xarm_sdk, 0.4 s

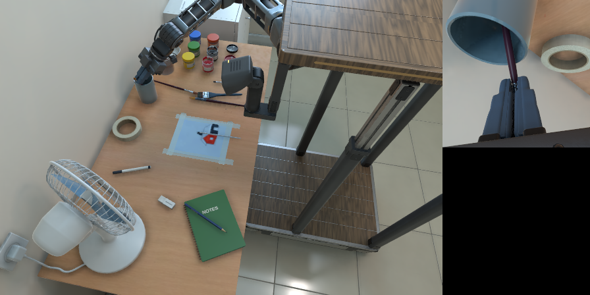R 883 43 152, 59 35 -73, -74 59 -31, 6. Camera 415 809 951, 9 -54 -84, -98 -19 1
arm.set_servo_cartesian([882.8, 42.7, 152.2, -156.7, 37.3, -114.2])
arm.set_gripper_position(57)

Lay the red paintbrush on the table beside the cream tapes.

arm.set_servo_cartesian([882.4, 44.2, 160.7, -156.7, 37.3, -114.2])
arm.set_gripper_position(0)
